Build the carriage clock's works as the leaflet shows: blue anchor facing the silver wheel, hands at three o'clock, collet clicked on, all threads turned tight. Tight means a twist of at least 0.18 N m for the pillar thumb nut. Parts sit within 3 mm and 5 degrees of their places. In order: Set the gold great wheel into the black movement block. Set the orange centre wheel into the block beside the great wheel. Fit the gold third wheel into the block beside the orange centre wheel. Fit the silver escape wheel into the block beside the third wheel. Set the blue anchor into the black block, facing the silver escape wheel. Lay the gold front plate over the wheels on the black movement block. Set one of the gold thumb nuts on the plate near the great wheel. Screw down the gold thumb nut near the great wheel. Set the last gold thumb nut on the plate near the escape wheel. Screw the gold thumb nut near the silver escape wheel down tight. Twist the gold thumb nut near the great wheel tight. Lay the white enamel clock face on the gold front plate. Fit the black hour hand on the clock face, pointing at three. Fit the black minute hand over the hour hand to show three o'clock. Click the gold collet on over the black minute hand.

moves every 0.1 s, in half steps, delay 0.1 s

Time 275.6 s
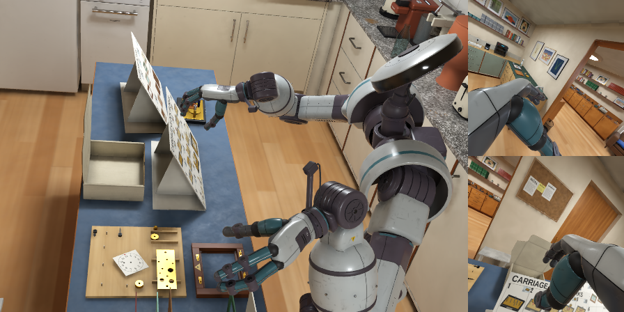C535 R507760659458591503410459517070t522513653i534603655m509604654e602784737 L525695448410543504509511599119t521514652i530370654m506370654e610783449

R487544402499490491500e447528436
R487556406500490488500e458530439
R488568410501490487500e467534441
R487568413501490487500e469532441
R487570413501490487500e473532439
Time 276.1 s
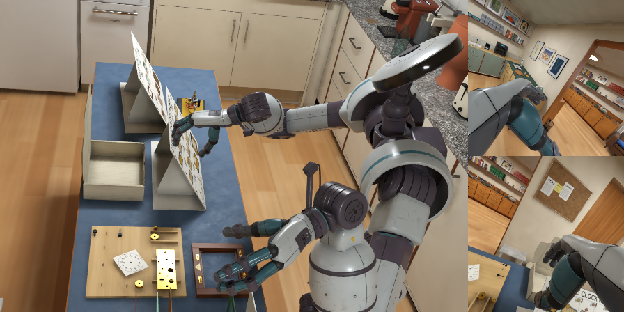C535 R504774630467594499406467507070t522513653i534603655m509604654e586793717 L525695448410543504509511599119t521514652i530370654m506370654e610783449

R487570413501490487500e474530438
R485570414501492487500e477528439
R486570416501492487500e477526439
R487570413501492487500e479524437
R487570413501490487500e481522436
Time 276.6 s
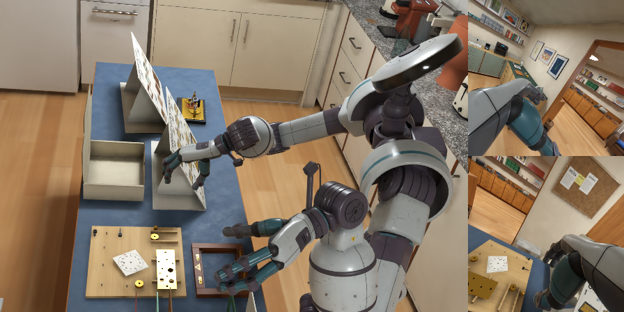C535 R501790610478598499402478500070t522513653i534603655m509604654e581799703 L525695448410543504509511599119t521514652i530370654m506370654e610783449

R487568413501490487500e483520437
R488570415500492486500e485520436
R488572415500492488500e485518436
R486570416500492488500
R488570418501492487500
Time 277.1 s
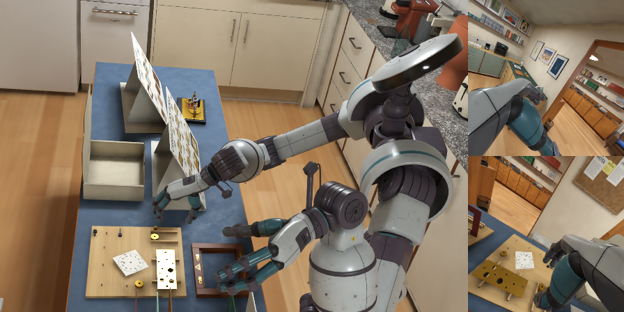C535 R499809588490600499401490492070t522513653i534603655m509604654e576804686 L525695448410543504509511599119t521514652i530370654m506370654e610783449

R489566424500492488500
R494562449500494493500
R497552481
R499528498
R499510503
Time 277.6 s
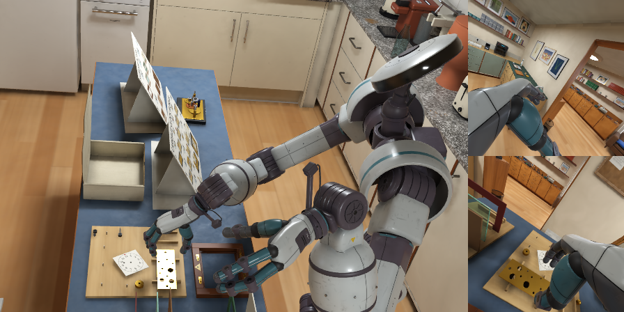C535 R497825572499600501401499486070t522513653i534603655m509603654e575808673 L525696448410543504509511599119t521514652i530370654m506370654e610783449

hold
hold
R501522487e503504498
R501544476498500501500e509510487
R501554476e515514486
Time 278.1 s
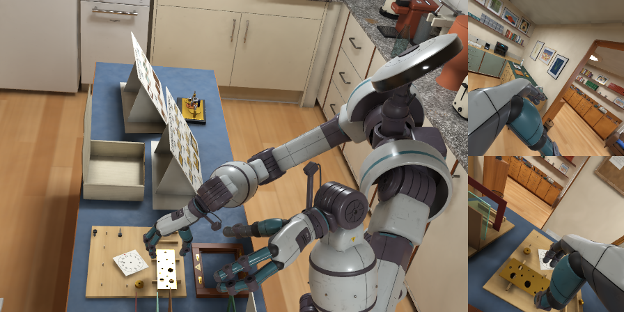C535 R497828571498600500401498486070t522513653i534603655m509604654e576808673 L525695448410543504509511599119t521514652i530370654m506370654e610783449

R499548484e513514491
R500538493e512510497
R502534499e512510500
R500516500
hold
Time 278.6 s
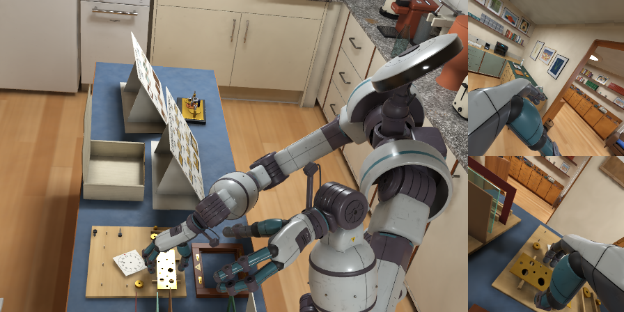C535 R497839568498600500401498486070t522513653i534603655m509603654e579811671 L525695448410543504509511599119t521514652i530370654m506370654e610783449

hold
hold
Rt500504500i500497500m500497500
Rt500505500i500495500m500495500
Rt500505500i500495500m500495500
Rt500504500i500495500m500495500
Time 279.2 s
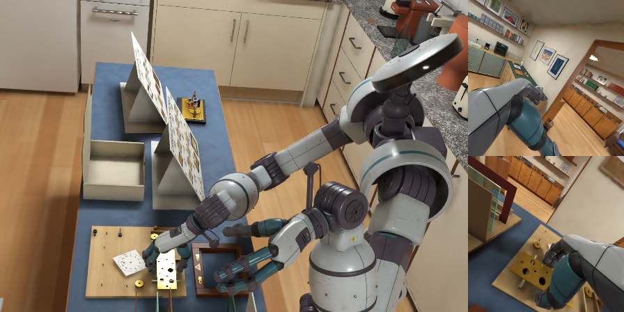C535 R497840567498600499401498486063t522517653i534600655m509600654e580812671 L525695448410543504509511599119t521514652i530370654m506370654e610783449

Rt500504500i500495500m500495500
Ri500495500m500495500
Rt500504500i500499500m500499500
Rt500507499i500497499m500497499
Rt501516498i499493499m500493498
Rt501523496i499488498m500489497
hold
Rt502524495i499487498m499488497
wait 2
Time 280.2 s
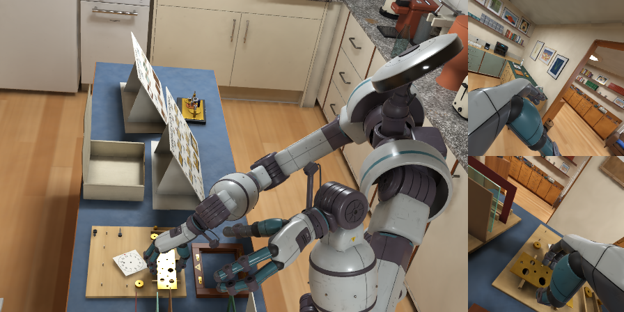C535 R498840567498600499401498486052t522522653i534594654m509594654e580812671 L525695448410543504509511599119t521514652i530370654m506370654e610783449

R500494500
R500486500
R499476498
R499466498
R500452500
R501446502t501514497i499491499m500492499
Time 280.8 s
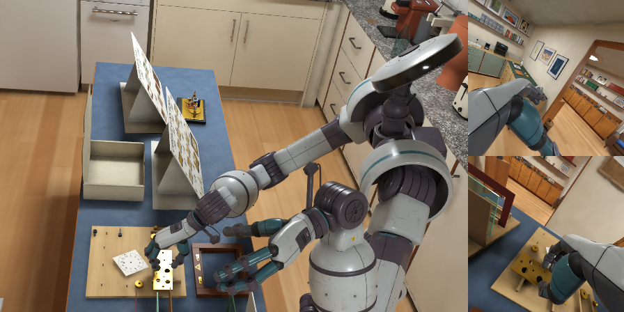C535 R497833567498600499401498486020t523543649i533583653m508584651e578810670 L525695448410543504509511599119t521514652i530370654m506370654e610783449

R500452500t500507499i500493499m500493499e480484499
R499464498t498486505i501504502m501504503
R500482500t498487505i501504502m501503503
Rt498492504i501502502m500500503
R500500500t499502501m500497501
